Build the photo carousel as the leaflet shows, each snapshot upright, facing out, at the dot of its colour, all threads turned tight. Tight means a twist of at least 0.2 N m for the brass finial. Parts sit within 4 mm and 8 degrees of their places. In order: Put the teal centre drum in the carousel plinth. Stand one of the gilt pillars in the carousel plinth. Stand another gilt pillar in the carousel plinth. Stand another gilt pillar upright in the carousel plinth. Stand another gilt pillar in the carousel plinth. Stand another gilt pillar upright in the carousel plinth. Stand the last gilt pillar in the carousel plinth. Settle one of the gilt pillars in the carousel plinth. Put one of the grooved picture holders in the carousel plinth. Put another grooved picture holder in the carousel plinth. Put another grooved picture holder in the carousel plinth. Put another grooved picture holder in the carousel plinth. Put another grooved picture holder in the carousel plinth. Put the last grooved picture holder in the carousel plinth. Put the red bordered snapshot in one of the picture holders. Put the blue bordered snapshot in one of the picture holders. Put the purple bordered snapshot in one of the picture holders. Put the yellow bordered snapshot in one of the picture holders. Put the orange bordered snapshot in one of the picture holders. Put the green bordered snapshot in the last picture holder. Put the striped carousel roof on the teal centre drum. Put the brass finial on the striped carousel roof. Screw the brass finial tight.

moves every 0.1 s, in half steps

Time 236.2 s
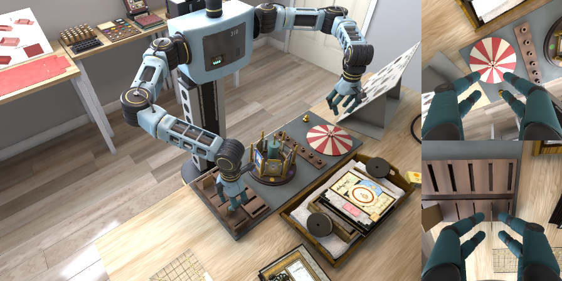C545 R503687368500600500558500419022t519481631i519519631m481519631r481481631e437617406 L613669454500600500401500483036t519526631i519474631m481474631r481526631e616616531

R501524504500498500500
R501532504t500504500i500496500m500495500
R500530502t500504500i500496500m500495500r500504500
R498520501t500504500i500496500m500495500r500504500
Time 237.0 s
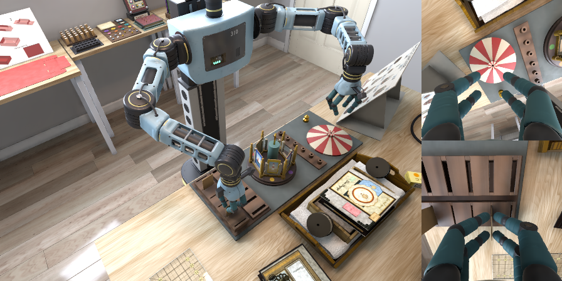C545 R503693368500600500559500419003t519490631i519510631m481508631r481489631e438619406 L613669454500600500401500483036t519526631i519474631m481474631r481526631e616616531

Rt500504500i500496500m500496500r500504500
Rt500501500i500496500m500499499r500504500
Ri500499500m500497499r500501500
Rt500505497i500492496m500490495r500507496
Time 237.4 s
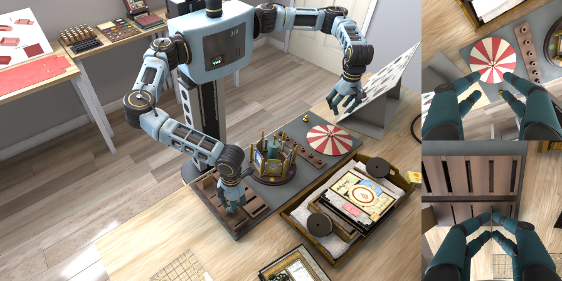C545 R503693368500600500559500419000t519492631i519508631m481507632r481491631e438619406 L613669454500600500401500483036t519526631i519474631m481474631r481526631e616616531

Rt500510495i500486493m500483492r500514493
R500494502t500513494i500482490m500480489r500518490
R500488502i500483491
R499482504
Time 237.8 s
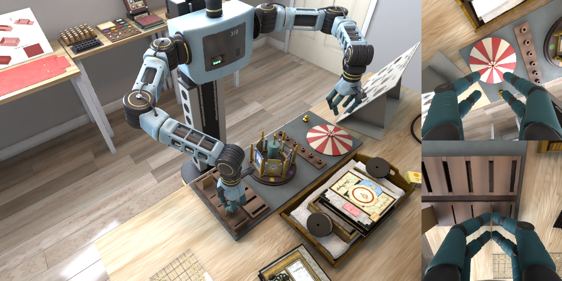C545 R503693368500600500559500419000t519493630i519506630m481505631r481493630e438619406 L613669454500600500401500483036t519526631i519474631m481474631r481526631e616616531

R499480504
hold
hold
hold
hold
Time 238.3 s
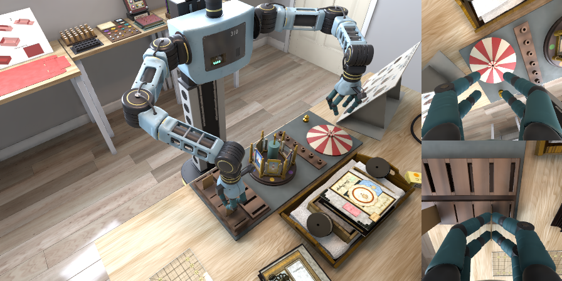C545 R503690368500600500559500419000t519494630i519506630m481505631r481493630e438618406 L613669454500600500401500483036t519526631i519474631m481474631r481526631e616616531

R500478502
R500460506500502500500
R508448525500508500500
R516450550500514500500e494474499
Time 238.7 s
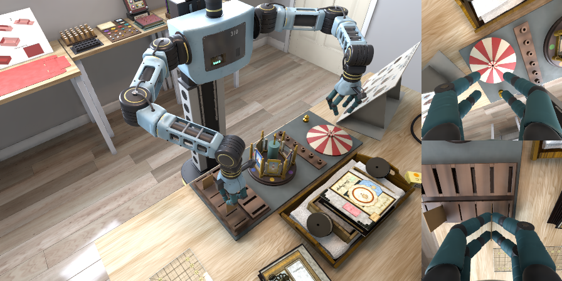C545 R503685369501600500558500418000t519494630i519506630m481505631r481493630e437616406 L613669454500600500401500483036t519526631i519474631m481474631r481526631e616616531

R528452577500520502500
R537452596500526502500
R547450609502530500500
R552448612502532500500
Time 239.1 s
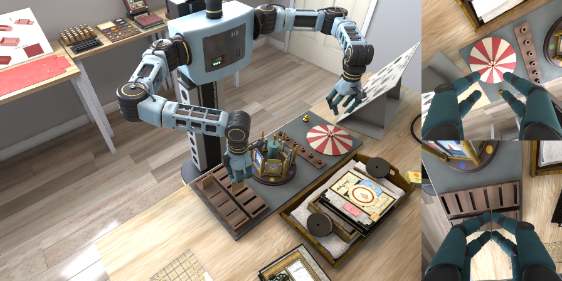C545 R510676386500600499544499410000t519494630i519506630m481505631r481493630e436612406 L613669454500600500401500483036t519526631i519474631m481474631r481526631e616616531

R554448613502532500500
R558448612502532500500
R563450611502532500500
R567452610502532499500
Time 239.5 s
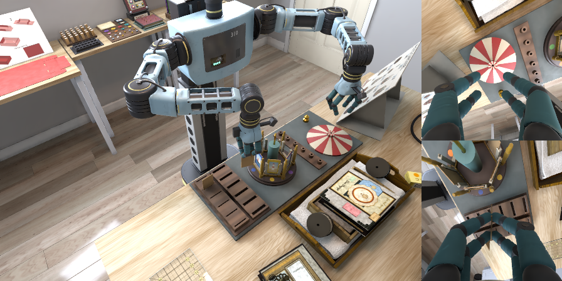C545 R521667405499600499526500404000t519494630i519506630m481505631r481493630e443609405 L613669454500600500401500483036t519526631i519474631m481474631r481526631e616616531

R570454607502532499500
R572460605502532499500
R577470602500532500500
R578484600500532500500e599484515
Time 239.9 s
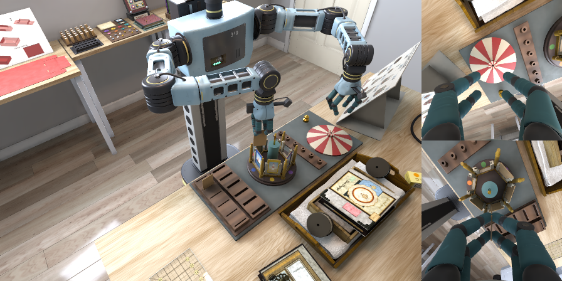C545 R533661422499600500508500400000t519494630i519506630m481505631r481493630e457605406 L613669454500600500401500483036t519526631i519474631m481474631r481526631e616616531

R579496594500532500500e598488521
R575506585500530498500e593494526
R559522567500524498500
R542536548500516498500
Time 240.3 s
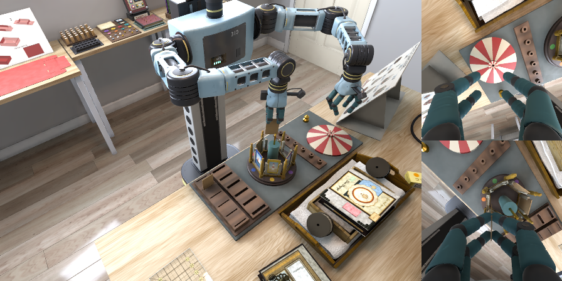C545 R545662435499600499492499400000t519494630i519506630m481505631r481493630e473604410 L613669454500600500401500483036t519526631i519474631m481474631r481526631e616616531

R520548526
R508548510
R500534502
R498518500500500498500
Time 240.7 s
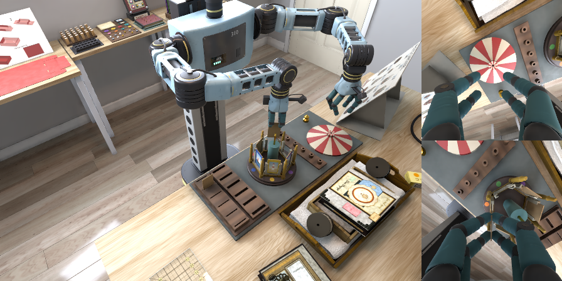C545 R548670438499600500489500401000t519494630i519506630m481505631r481493630e477607411 L613669454500600500401500483036t519526631i519474631m481474631r481526631e616616531

hold
hold
R496498501
hold
hold
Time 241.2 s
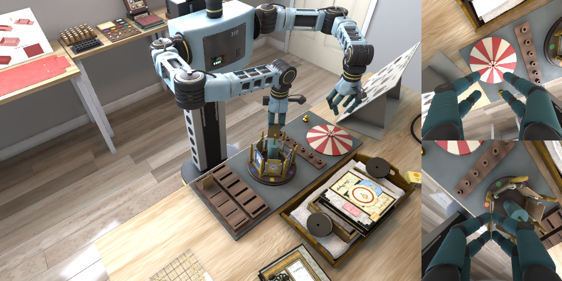C545 R548671438500600500489500401000t519494630i519506630m481505631r481493630e477608411 L613669454500600500401500483036t519526631i519474631m481474631r481526631e616616531

hold
hold
hold
hold
R496500499
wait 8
R496500499
R497500497
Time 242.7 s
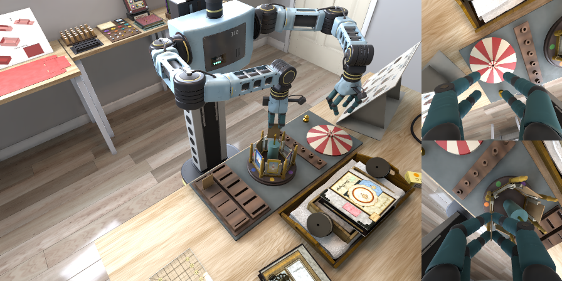C545 R548671438500600500489500401000t519494630i519506630m481505631r481493630e476608411 L613669454500600500401500483036t519526631i519474631m481474631r481526631e616616531

R497502497
hold
R498504501t500510495i500483490m500482490
R498504501
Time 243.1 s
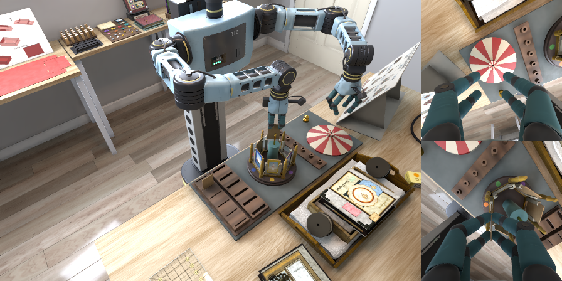C545 R548671437500600500489500401000t519494630i519506630m481505631r481493630e476608411 L613669454500600500401500483036t519526631i519474631m481474631r481526631e616616531

R498508501
R496508501
hold
hold
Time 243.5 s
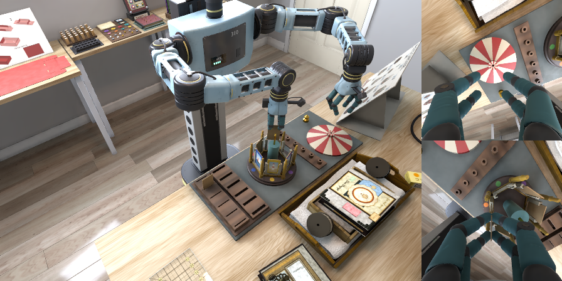C545 R547673437500600500489500401000t519494630i519506630m481505631r481493630e476609411 L613669454500600500401500483036t519526631i519474631m481474631r481526631e616616531

R498500500
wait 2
R498500501
R498510501
R498528501
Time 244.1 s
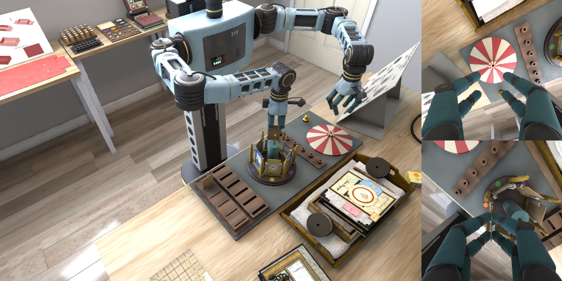C545 R548673437500600500489500401000t519494630i519506630m481505631r481493630e476609411 L613669454500600500401500483036t519526631i519474631m481474631r481526631e616616531

R496548501
R496562501
R496558501
R498548501
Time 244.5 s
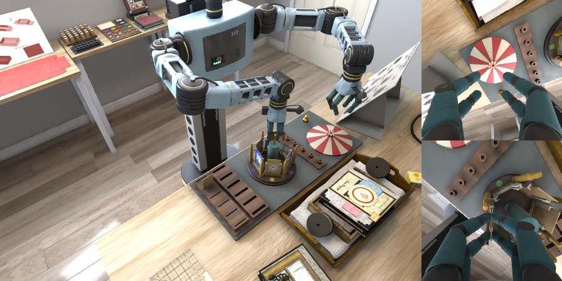C545 R547682437499600500489500401000t519494630i519506630m481505631r481493630e477613411 L613669454500600500401500483036t519526631i519474631m481474631r481526631e616616531

R498530501
hold
hold
hold
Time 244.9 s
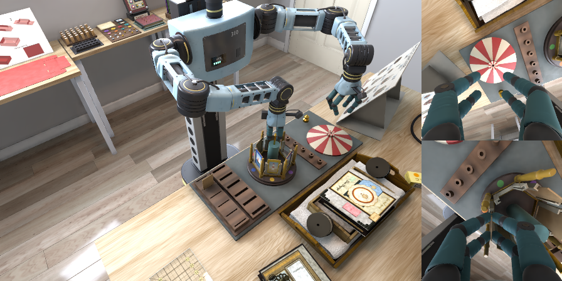C545 R547686438500600500489500401000t519494630i519506630m481505631r481493630e477615411 L613669454500600500401500483036t519526631i519474631m481474631r481526631e616616531

hold
Rt500505498i500491496m500491496r500509496
Rt500501500i500499500m500501500r500499500
Rt500498500i500502500m500502500r500498500
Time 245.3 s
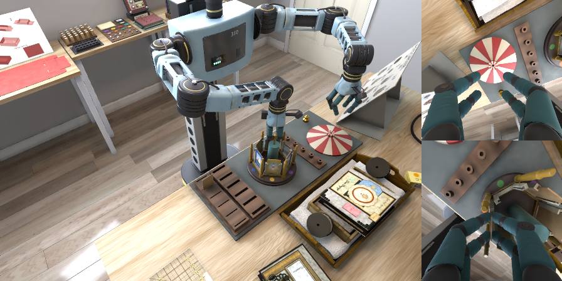C545 R547686438500600500489500401000t519493631i519507630m481506631r481492630e477615411 L613669454500600500401500483036t519526631i519474631m481474631r481526631e616616531

Rt500496500i500504500m500504500r500496500
Rt500489500i500511500m500512500r500490500
Rt500488500i500512500m500512500r500489500
Rt500492500i500508500r500493500
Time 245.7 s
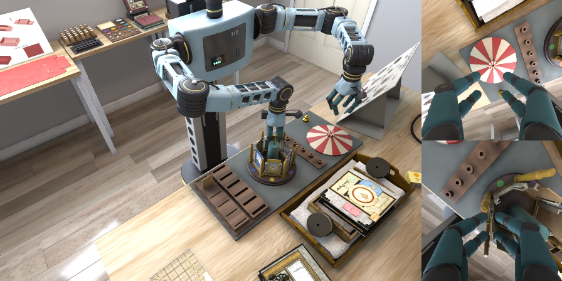C545 R547686438500600500489500401015t519484631i519515631m481515631r481484631e477615411 L613669454500600500401500483036t519526631i519474631m481474631r481526631e616616531

hold
hold
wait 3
R498476500m500499500
R496450499
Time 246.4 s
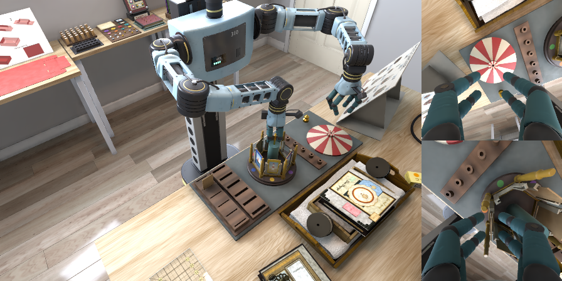C545 R547685438500600500489500401022t519481631i519519631m481520631r481481631e477615411 L613669454500600500401500483036t519526631i519474631m481474631r481526631e616616531

R494418499500498500500
R489402495500494500500
R470404482500486500500
R446420468500474500500
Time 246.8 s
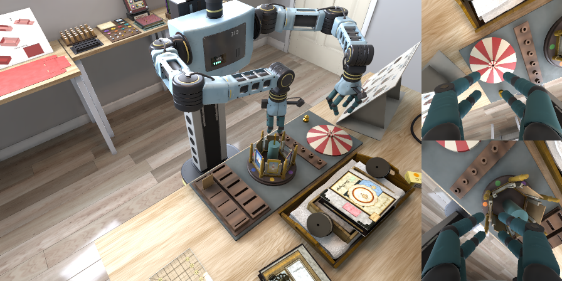C545 R546671437500600500492500400022t519481631i519519631m481519631r481481631e474608410 L613669454500600500401500483036t519526631i519474631m481474631r481526631e616616531

R423456454500464500500
R405490443502454500500
R395520436500448502500e388506480
R388534430500446502500
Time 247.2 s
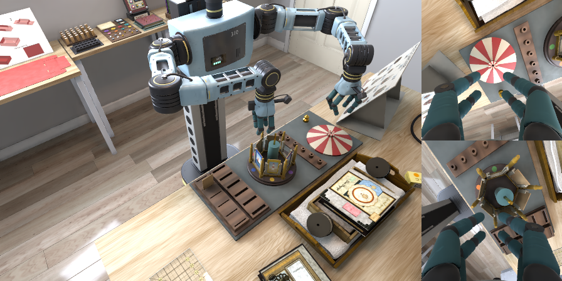C545 R532666427501600500516500401022t519481631i519519631m481519631r481481631e458607406 L613669454500600500401500483036t519526631i519474631m481474631r481526631e616616531

R384542429500444502500
R382544429501444502500
R382544429501446502500
R382544429500454502500
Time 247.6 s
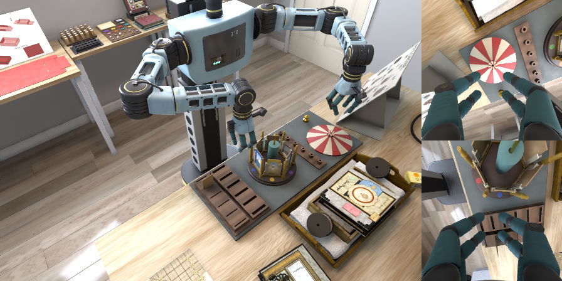C545 R513673415501600500547500412022t519481631i519519631m481519631r481481631e437610406 L613669454500600500401500483036t519526631i519474631m481474631r481526631e616616531

R382544429500468502500
R381544431
R387542432
R398540439
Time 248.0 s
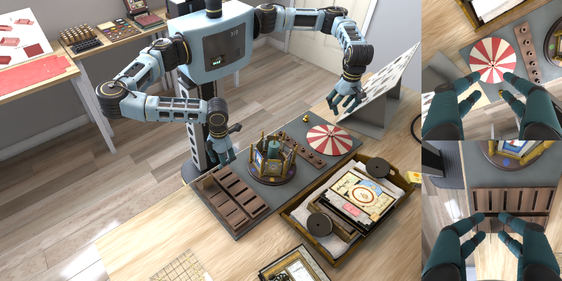C545 R493681403501600501559500419022t519481631i519519631m481519631r481481631e418613412 L613669454500600500401500483036t519526631i519474631m481474631r481526631e616616531

R421538453
R448536470
R475524485
R491512496
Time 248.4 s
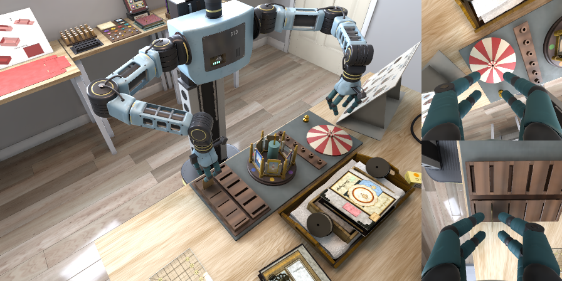C545 R483687396500600501559500419022t519481631i519519631m481519631r481481631e411615417 L613669454500600500401500483036t519526631i519474631m481474631r481526631e616616531

hold
hold
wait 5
R501498502
hold
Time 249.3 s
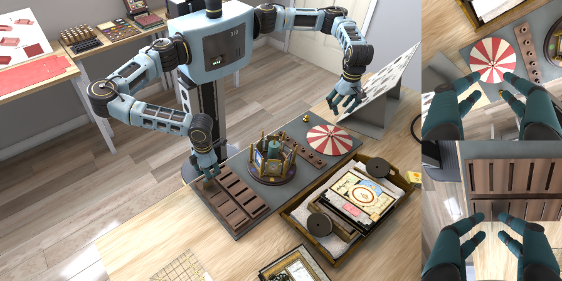C545 R483687396500600500559500419022t519481631i519519631m481519631r481481631e411615417 L613669454500600500401500483036t519526631i519474631m481474631r481526631e616616531

hold
hold
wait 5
R498512501t500504501i500496501m500495500r500504501
R498524501
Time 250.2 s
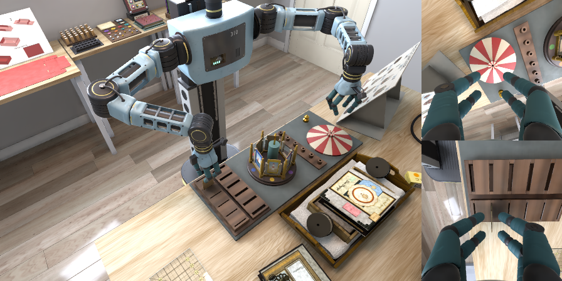C545 R483688396500600500559500419021t519481631i519518631m481518631r481482631e411615417 L613669454500600500401500483036t519526631i519474631m481474631r481526631e616616531

R498532501t500504500i500496500m500495500e510504494
R500530502t500506500i500494500m500495500r500505500e508498494
R500520502t500506500i500494500m500495500r500506500e507500496
Rt500505500m500495500r500506500
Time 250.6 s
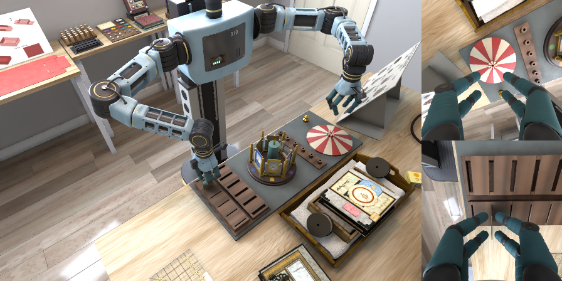C545 R483693396500600500559500419008t519488631i519512631m481512631r481487631e412615416 L613669454500600500401500483036t519526631i519474631m481474631r481526631e616616531

Rt500506500i500495500m500495500r500506500
Rt500506500i500494500m500495500r500506500
Rt500505500i500494500m500495500r500505500
R500500502t500504498i500493497m500493497r500507497
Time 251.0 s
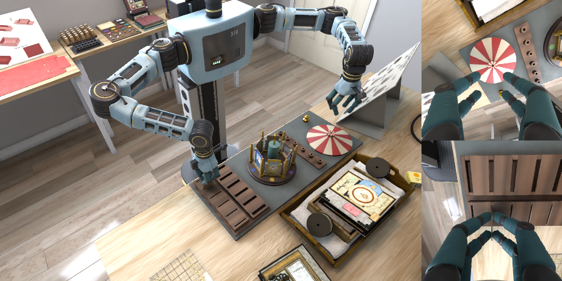C545 R483693396500600500559500419000t519493632i519508632m481508632r481492632e412616416 L613669454500600500401500483036t519526631i519474631m481474631r481526631e616616531

Rt500508495i500486492m500486492r500514492
Rt500512492i500481488m500481488r500519488
Rm500482489r500518489
Rt500511494i500483490m500483490r500518490
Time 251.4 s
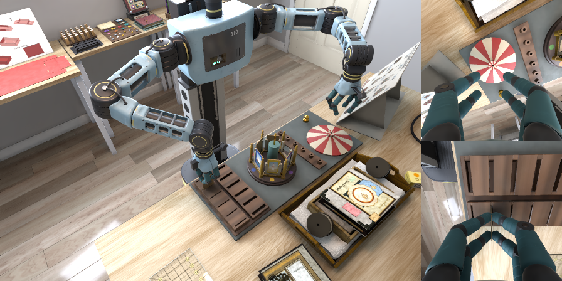C545 R483693396500600500559500419000t519494630i519506631m481506630r481494631e412616416 L613669454500600500401500483036t519526631i519474631m481474631r481526631e616616531

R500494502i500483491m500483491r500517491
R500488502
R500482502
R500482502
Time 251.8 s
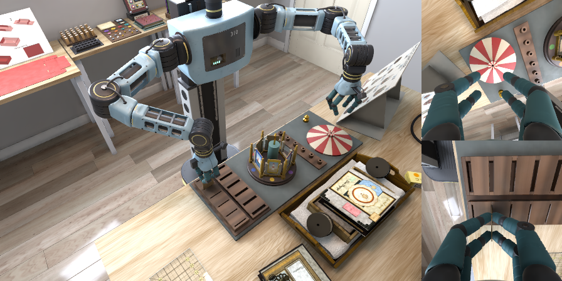C545 R483692396500600500559500419000t519494630i519506630m481506630r481494630e412615416 L613669454500600500401500483036t519526631i519474631m481474631r481526631e616616531

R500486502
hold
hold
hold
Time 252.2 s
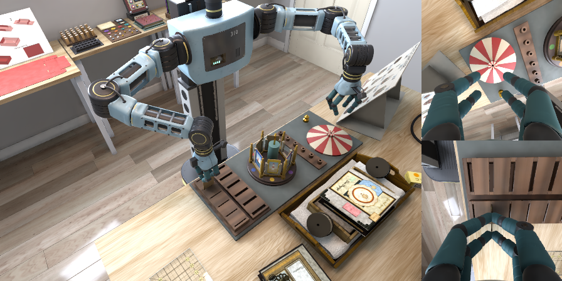C545 R483690396500600500559500419000t519496629i519504629m481506630r481494630e411615416 L613669454500600500401500483036t519526631i519474631m481474631r481526631e616616531

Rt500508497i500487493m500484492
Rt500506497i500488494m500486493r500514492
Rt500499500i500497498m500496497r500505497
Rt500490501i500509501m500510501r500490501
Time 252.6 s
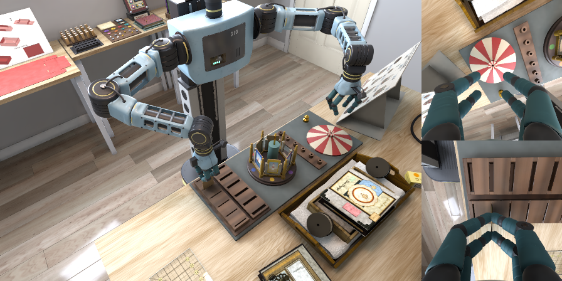C545 R483690396500600500559500419000t519495629i519504629m481504629r481495629e411615416 L613669454500600500401500483036t519526631i519474631m481474631r481526631e616616531

Rt500486502i500515502m500515502r500486502
Rt500487502i500516502r500485502
Ri500510501
Rr500496500
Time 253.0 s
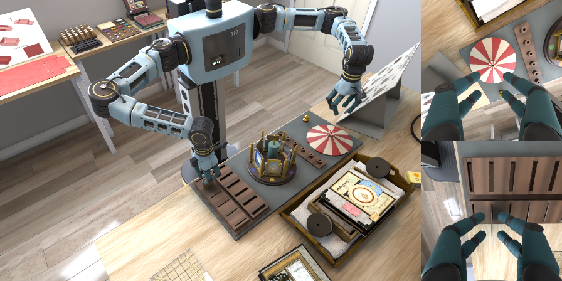C545 R483690396500600500559500419021t519481631i519519631m481518631r481481631e411615416 L613669454500600500401500483036t519526631i519474631m481474631r481526631e616616531

Ri500501500
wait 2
R500510502t500506500i500495500m500495500r500505500
R500520502500498500500
R498520501t500506500i500495500m500494500
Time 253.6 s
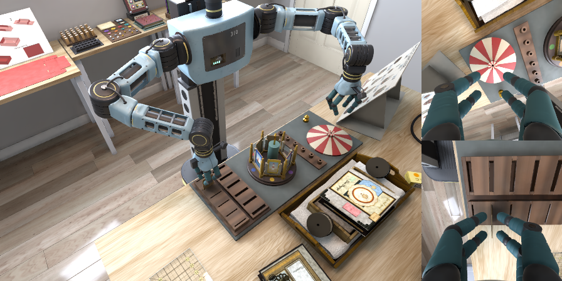C545 R483692396500600500559500419014t519486631i519516631m481515631r481485631e412615416 L613669454500600500401500483036t519526631i519474631m481474631r481526631e616616531

Rt500506500i500495500m500494500r500505500
Rt500506500i500495500m500494500r500505500
R500500502t500506500i500495500m500494500r500505500
Rt500506500i500495500m500494500r500505500
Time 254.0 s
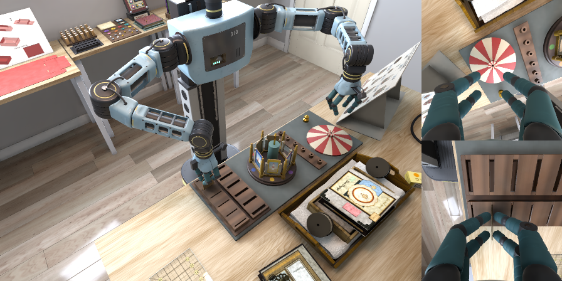C545 R483693396500600500559500419002t519492631i519510631m481509631r481490631e412616416 L613669454500600500401500483036t519526631i519474631m481474631r481526631e616616531

Ri500495500m500495500r500505500
Rt500501499i500495500m500499499r500505500
Rt500503499i500498500m500497499r500501500
Rt500508496i500492496m500490495r500508496
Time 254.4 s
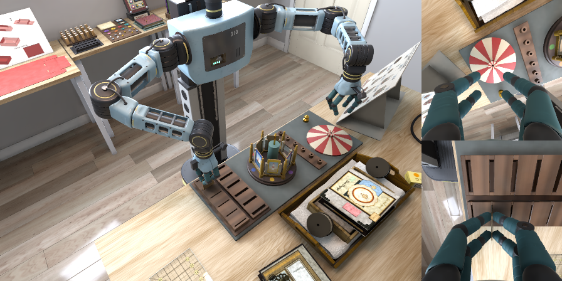C545 R483693396500600500559500420000t519493632i519508632m481508632r481492632e412616416 L613669454500600500401500483036t519526631i519474631m481474631r481526631e616616531

Rt500513494i500485491m500482491r500514492
Rt500514493i500481489m500479489r500518490
R500498502
R500492502
R500488502
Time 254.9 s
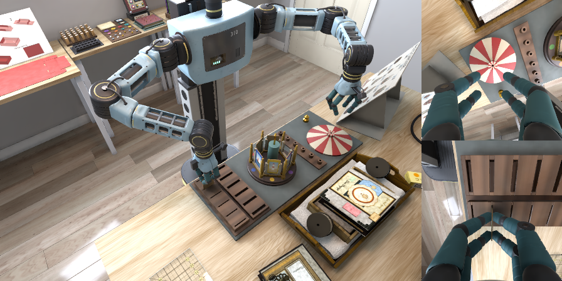C545 R483693396500600500559500420000t519495631i519507631m481506631r481494630e412616416 L613669454500600500401500483036t519526631i519474631m481474631r481526631e616616531

R500482502
R500482502
R500486502
R500492502
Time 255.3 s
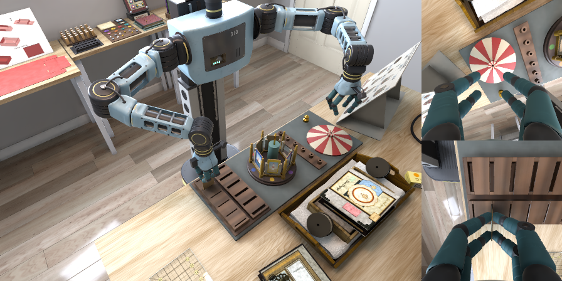C545 R483691396500600500559500420000t519495631i519507631m481506631r481494630e411615416 L613669454500600500401500483036t519526631i519474631m481474631r481526631e616616531

hold
hold
hold
R500478502500502500500
R505458505500506500500
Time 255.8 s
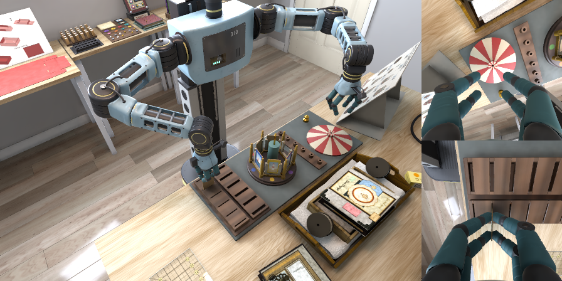C545 R483689396500600500559500419000t519495631i519507631m481506631r481494630e411615416 L613669454500600500401500483036t519526631i519474631m481474631r481526631e616616531

R526444513500518500500
R548442523500534500500
R576438534500550500500
R593434540500562500500e578476462
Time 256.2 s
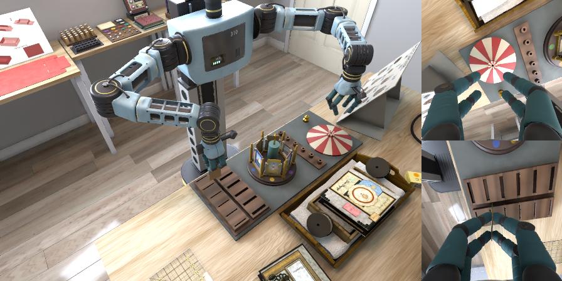C545 R491679400500600500541500409000t519495631i519507631m481506631r481493630e415613414 L613669454500600500401500483036t519526631i519474631m481474631r481526631e616616531

R602430545500568500500
R606430546500570500500
R606428547500572500500
R606428547500572500500
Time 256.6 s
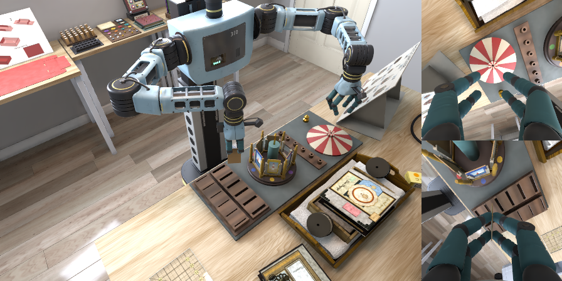C545 R510667407499600500501500400000t519495631i519507631m481506631r481493630e431608408 L613669454500600500401500483036t519526631i519474631m481474631r481526631e616616531

R606428547500572498500
R606428546500572498500e609460495
R606428546500572498500
R606428547498572500500
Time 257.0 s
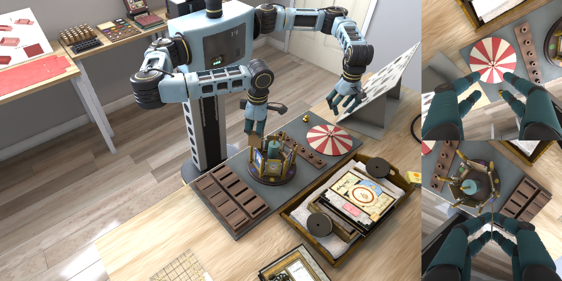C545 R526656414499600500464500407000t519495631i519507631m481506631r481493630e450602406 L613669454500600500401500483036t519526631i519474631m481474631r481526631e616616531

R604436547498570500500
R604446547499570498500
R604472545500572498500
R604500545500572498500
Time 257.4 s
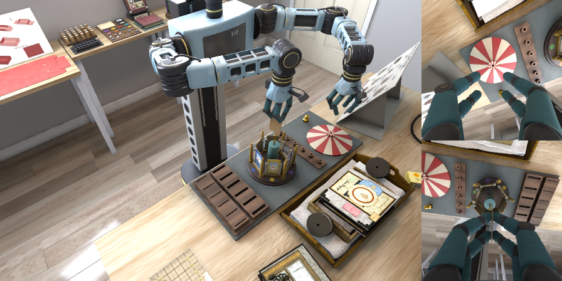C545 R546647423499600500426500433000t519495631i519507631m481506631r481493630e469596410 L613669454500600500401500483036t519526631i519474631m481474631r481526631e616616531

R591540540499562498500
R572570533499550498500
R548596523499534498500
R528606513499522498500
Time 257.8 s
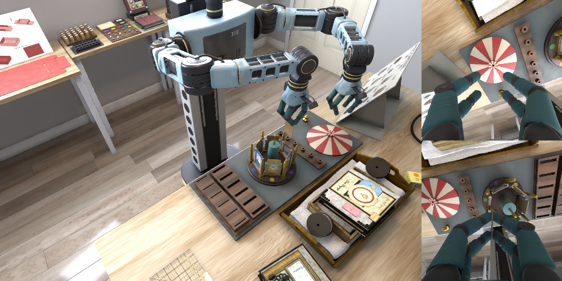C545 R559658428499600500410499457000t519495631i519507631m481506631r481493630e483600415 L613669454500600500401500483036t519526631i519474631m481474631r481526631e616616531

R511596505499512498500
R502574500
R496546499
hold
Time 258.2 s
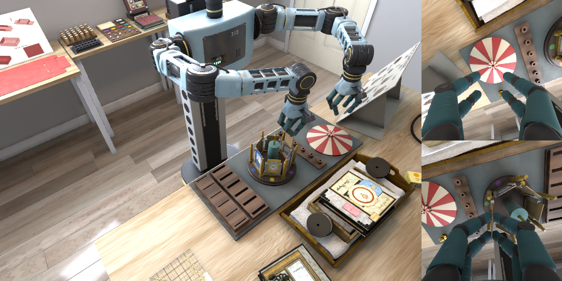C545 R560670429499600500408499460000t519495631i519507631m481506631r481493630e485606416 L613669454500600500401500483036t519526631i519474631m481474631r481526631e616616531

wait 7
R496498501
hold
hold
R496500499
hold
hold
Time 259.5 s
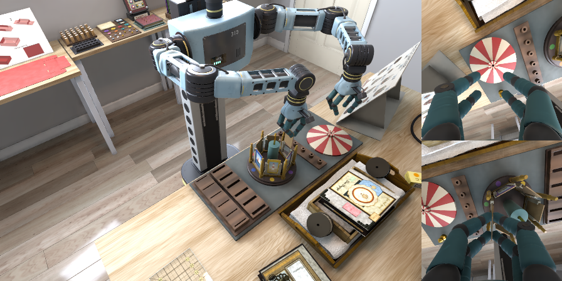C545 R560671428500600500408499460000t519495631i519507631m481506631r481493630e485606415 L613669454500600500401500483036t519526631i519474631m481474631r481526631e616616531

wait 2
R495498503500498498500
R495500503500496498500
R495504503
R498508501
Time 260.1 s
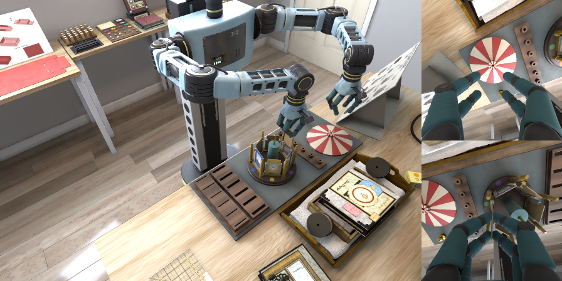C545 R559671429500600500409500459000t519495631i519507631m481506631r481493630e484606415 L613669454500600500401500483036t519526631i519474631m481474631r481526631e616616531

R498510500
R498510500
hold
hold
